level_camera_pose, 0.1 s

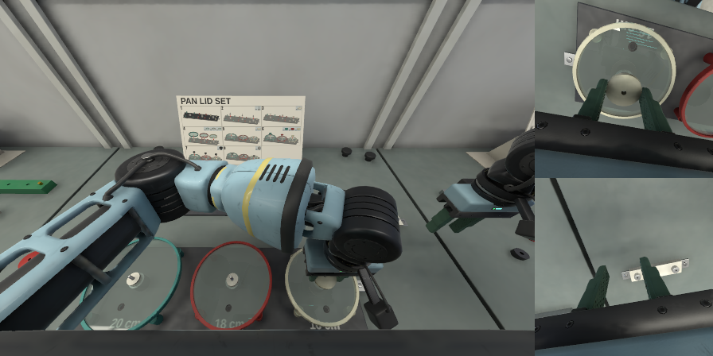R 405 369 203, 0 100 0, -100 0 1, 44. L 121 406 113, 0 100 0, -100 0 1, 45. Base. Head 0 46. Camera 496, 0 72 70, 100 0 0
R601592301500600500400500501044 L530601278500600500400500501045 B500500500 E500500

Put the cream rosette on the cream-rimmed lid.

L530603278500600500400500501035
